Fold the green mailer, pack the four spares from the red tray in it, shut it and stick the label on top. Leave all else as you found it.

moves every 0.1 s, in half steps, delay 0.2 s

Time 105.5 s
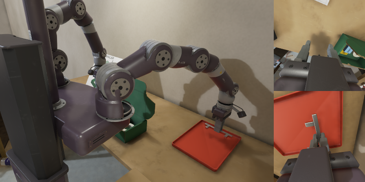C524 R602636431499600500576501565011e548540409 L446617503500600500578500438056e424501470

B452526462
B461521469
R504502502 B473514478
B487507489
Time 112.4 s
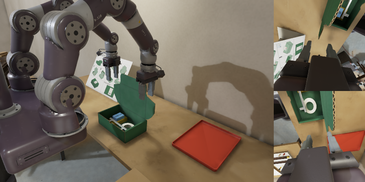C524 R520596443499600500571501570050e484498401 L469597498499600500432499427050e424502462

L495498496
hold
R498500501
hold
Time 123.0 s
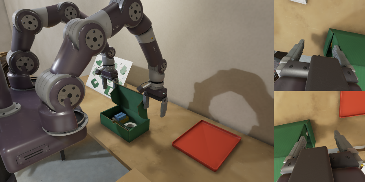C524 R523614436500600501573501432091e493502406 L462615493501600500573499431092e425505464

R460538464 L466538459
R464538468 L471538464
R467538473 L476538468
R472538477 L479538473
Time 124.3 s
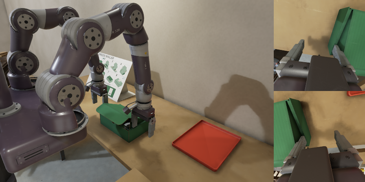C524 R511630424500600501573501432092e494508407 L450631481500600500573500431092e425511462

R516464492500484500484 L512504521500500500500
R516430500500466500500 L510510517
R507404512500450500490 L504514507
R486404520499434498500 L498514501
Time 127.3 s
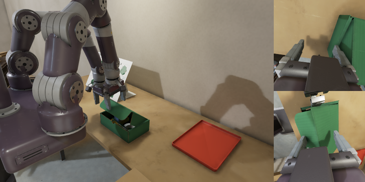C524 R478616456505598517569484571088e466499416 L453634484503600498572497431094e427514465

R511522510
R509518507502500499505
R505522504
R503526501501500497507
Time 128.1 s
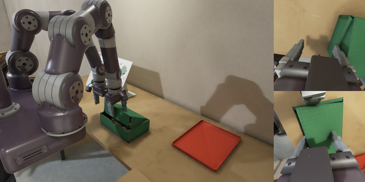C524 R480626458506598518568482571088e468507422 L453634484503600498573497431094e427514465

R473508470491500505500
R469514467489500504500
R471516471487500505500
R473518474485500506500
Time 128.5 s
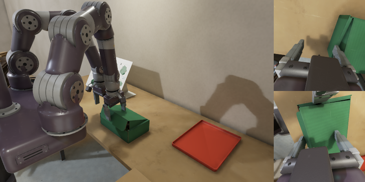C524 R476628454505599515569486571094e467507422 L453634484502600498572497431094e427514465

R481518479487500505500
R487514487490500503500
R492514491492500502500
R493518492
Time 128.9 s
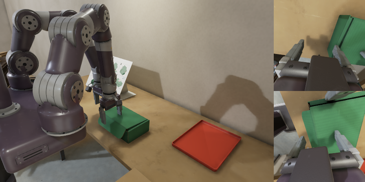C524 R472632450502600507569493572094e465509424 L453634484503600498572497431094e427514465

hold
R493516492
hold
hold
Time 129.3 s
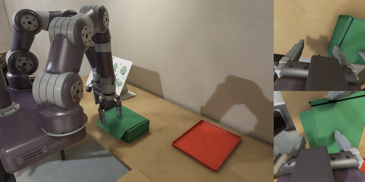C524 R472632449503600507569493572094e465510424 L453634484503600498572497431094e427514465

hold
R500510500512500500494
R506508506530500496491
R509508507539496491500
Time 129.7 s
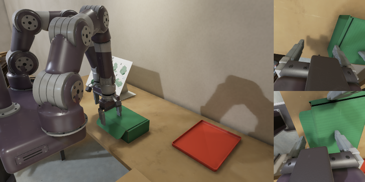C524 R472632449504600508569492572094e465510423 L453634484502600498572497431094e427514465

R498504508538496489500
R504494511528494493500
R510486513514498496500
R513478513500500500500
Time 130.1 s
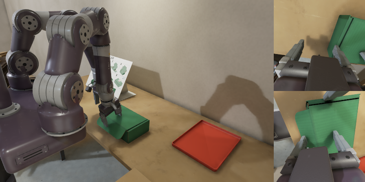C524 R473634451510593535566468568085e465512422 L453634484503600498572497431094e427514465

R514470515489502504500
R516466519482504506500
R517466518478504506500
R519462521478504506500
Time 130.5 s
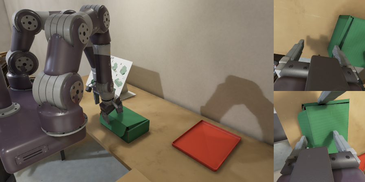C524 R476629454509594533566470569085e466507420 L453634484503600498572497431094e427514465

R521462523481504507500
R515476517490502503500
R508490509
R502498503500500500500
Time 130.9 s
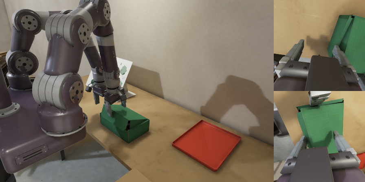C524 R479621457505598518569483570085e468503419 L453634484502600498572497431094e427514465

hold
R502500503
hold
hold
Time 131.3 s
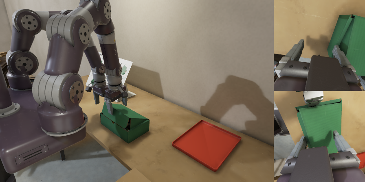C524 R480621457505598517569484570085e468503419 L453634484503600498572497431094e427514465

R500500500
R496500498502498499480
R494502494
R495502496502500499474
R495508496
R496512498502500499496
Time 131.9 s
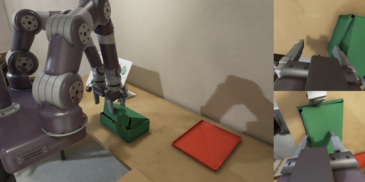C524 R478621456505598517569484571052e467502418 L453633484503600498572497431094e427514465

R496522498
R497530499500500500508
R500532500
R500532500498500501519
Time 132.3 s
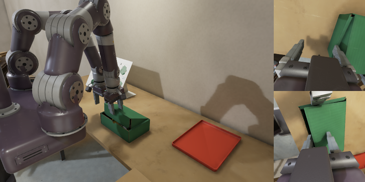C524 R478624455506598518569483571046e467505420 L453634484503600498573497431094e427514465

R489520490492500502500
R476512475485500506515
R471510471485500506500
R473512474489500504512
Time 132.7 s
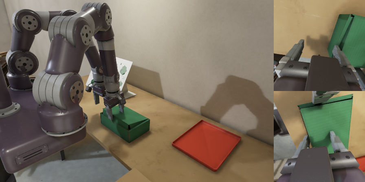C524 R476629454504599514569487571080e467508422 L453634484502600498573497431094e427514465

R482514481490500503500
R490516487490500503500
R494516494
R496516498
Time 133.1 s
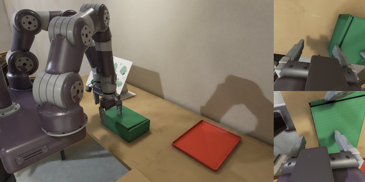C524 R472632449502600506569494572094e466510424 L453634484503600498573497431094e427514465

hold
R499506498
R499506498
hold
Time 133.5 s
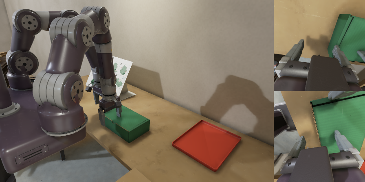C524 R471633449502600506570495572094e465511425 L453634484503600498573497431094e427514465

R499502498 L496508500
R499486498 L498496501
R499468498 L500478500503504505500
R498452501 L498452504505504504500
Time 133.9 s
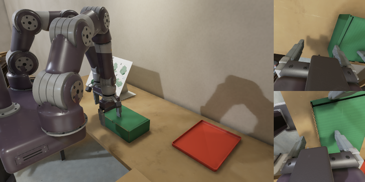C524 R471633449502600505569495572094e465510424 L453633484502600498573497431094e427514465

R497452499 L493436504504502502500
R498470497 L494454501
L497482499
hold
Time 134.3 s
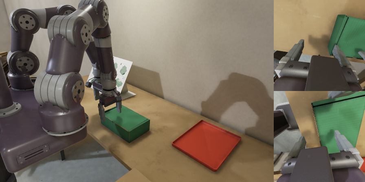C524 R471625449501600505570496572094e464503420 L452624485501600500571500430094e423507462

hold
hold
hold
R498498497 L497498495
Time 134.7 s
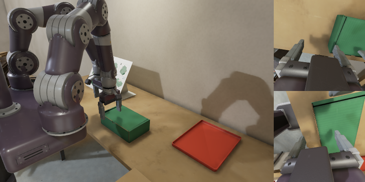C524 R471624449501600505570496572094e464503420 L453623485500600500571500430094e423507462

R498498497
R498500497
hold
hold
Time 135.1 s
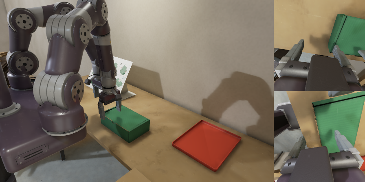C524 R471624449501600505570496572094e464503420 L452623485500600500571500430094e423506462

R499498498
B496499502
B484497509
B469494519
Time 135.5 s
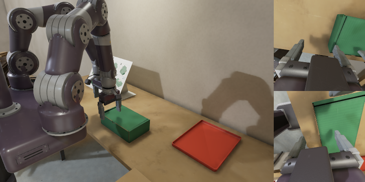C524 R471624449501600505569496572094e464503420 L452623485500600500571500430094e423506461

L492494491 B456491527
B448489530
B448489530
B456491526
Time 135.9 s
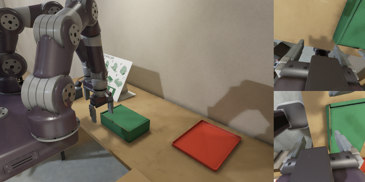C524 R457624438501600505564496577094e452503409 L435623473500600500576500435094e408506448

B469494519
B486497509
hold
hold
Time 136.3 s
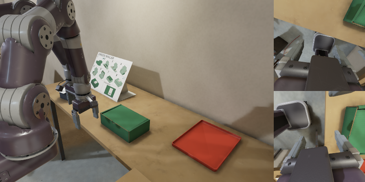C524 R446624429501600505560495580094e443503400 L422623462500600501580500439094e397507437

hold
hold
hold
hold
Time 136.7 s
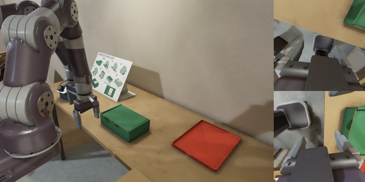C524 R447624430500600505560496580094e444503400 L423623464500600500580500439094e397506437

hold
hold
L488514549514520492496
L472528601527540486491
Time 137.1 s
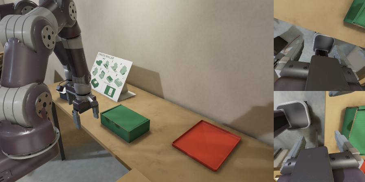C524 R447624430500600505560496580094e443503400 L423623463500600500580500439094e397506437

L456530622535546488500
L447524622540546493496
L435520618544544499500
L424516615547542505496
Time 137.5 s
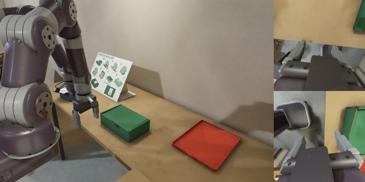C524 R447624430500600505560496580094e443503400 L416630486511597520558509419081e391512446

L416508609547540509500
L412502602549540512493
L413498589551540511500e435558488
Re499500503 L418492577552542509500e442532523
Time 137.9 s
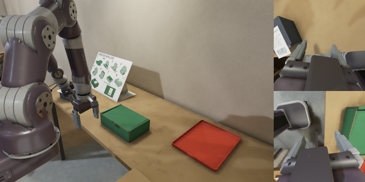C524 R446624430500600505560496580094e443503400 L400633508517587545531539413070e377525444

Re500500500 L415486569558544507493e434524542
L414476551569550506500e419534539
L411460527580552508493e404542527
L415446497586548512500e399550511
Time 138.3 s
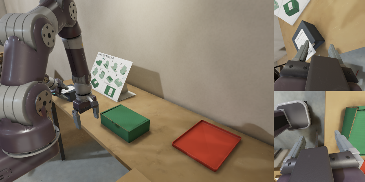C524 R447624430500600505560496580094e444503401 L383631523533565568501572430063e363531452

Re501502497 L435448481572536508500e420548494
L466468483541518503500
L491488493514506501500
hold
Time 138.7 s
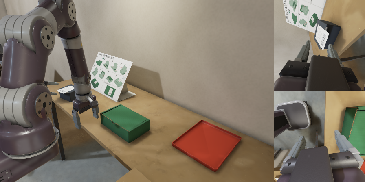C524 R446624430500600505560496580094e444503400 L369623522550532580484595472056e348539452

hold
L508518514502500499497
L520536530
L525538538
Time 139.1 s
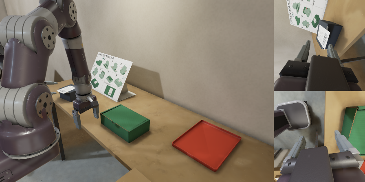C524 R447624430500600505560496580094e443503400 L370624523551531580484595474053e348541453

L525524534500498500500
L514510520
hold
hold
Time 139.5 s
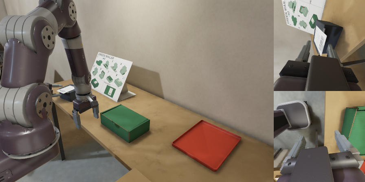C524 R447624430500600505560496580094e443503400 L375630530550531581484595474053e351548457

L501498497500500500460
L502498499500500500460
L501498497501500502461
hold
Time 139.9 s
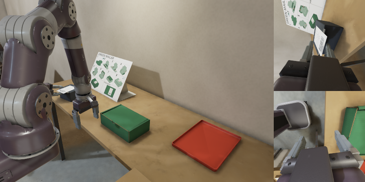C524 R446624430500600505560496580094e443503400 L375630530550531581484595474013e351549457

hold
hold
L501498497
L501498497500500500500
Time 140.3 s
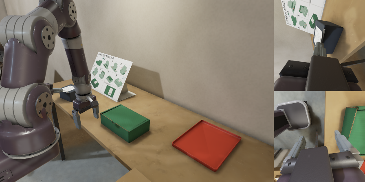C524 R446624430500600505560496580094e443503400 L375630530550531581484595474000e351548457

hold
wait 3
L502496499
hold
hold
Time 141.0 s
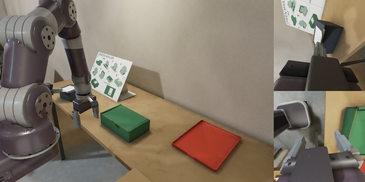C524 R446624430500600505560496580094e443503400 L375630530550531581484595474000e351548457

hold
L502480499
L501458497
L499440494
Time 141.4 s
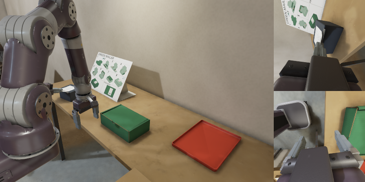C524 R446624430500600505560496580094e443503400 L375630530550531581484595474000e351547457

L496426489
L495418487
L493420488
L496448493
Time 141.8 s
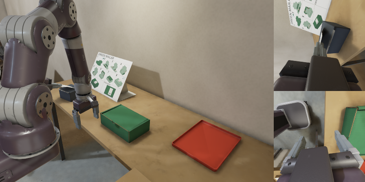C524 R446624430500600505560496580094e443503400 L374617529550531581484595474000e352535453

hold
hold
hold
R523492507502502499491e500500500 L543496467502502499500e521488497
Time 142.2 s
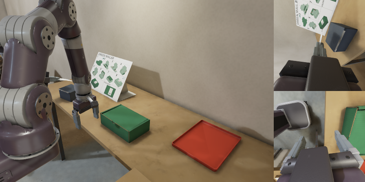C524 R446624430500600505560496580094e443503400 L374609528550531581484595474000e352529450

R545484517503502498481e525494499 L588496436502506499500
R557482522504504500500 L611498420500506500500
R557484522504504500491 L611498420500506500500
R554484524503504498500 L607500422500508500500
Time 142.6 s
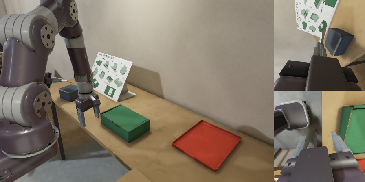C524 R452622433501600506561495579075e448503400 L385609520552530580483595474000e360526448

R553480527502504496491 L604500421502508499500
R554482524502504496500 L606500420502508499500
R556482523503504498490 L607498422500508500500
R557482524503504498500 L609498421500508500500
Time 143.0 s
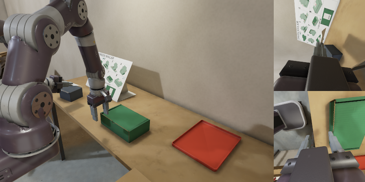C524 R464619438502600508563493577057e454503399 L407609504555531578482595475000e374524441

R556482523503504498491 L609498421499508498500
R554482524505504497500 L607498422501508497500
R554482524505504497490 L607498422502508499500
R554482524 L607498422500508500500
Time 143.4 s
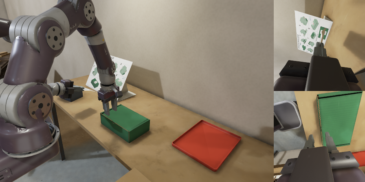C524 R476615444503599510565490575038e459503399 L430609489558531575481595476000e389524432

R552482525502504496491 L607500422500508500500
R554484524502504496500 L607500422499508498500
R554482524505504497491 L604500421499508498500
R554482524505504497500 L607498422500508500500
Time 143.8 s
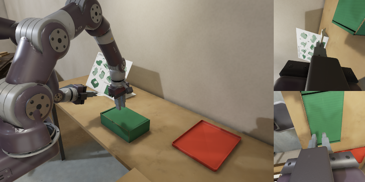C524 R487612449505599512567488573019e464505400 L452609473562530573480595477000e402526421

R552482525503504498490 L605498423500508500500
R552482525503504498500 L605498423498508501500
R548482522 L597498428498508501500
R530488515 L563498453
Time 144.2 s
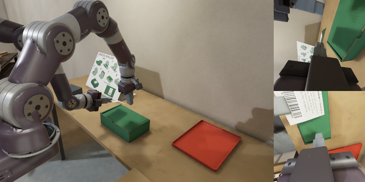C524 R498609454506599514569485571000e469508400 L474610457565530570479595478000e413528410

L522498482
hold
R496496500501502497500
R497498499
